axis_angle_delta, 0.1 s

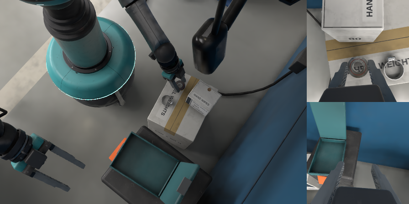R 483 -3 726, 47 56 -68, 77 -63 1, 52. L 176 342 367, 22 27 -94, 77 -64 0, 38. Camera 516 195 1473, -25 3 -97, 13 99 0

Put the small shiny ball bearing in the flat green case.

right position: 0.1 -4.7 0.4; rotation: 0.83 0.24 0.50 0.1
left position: -0.6 -1.5 4.4; rotation: -0.54 -0.09 -0.84 0.3; gripper: 3.2
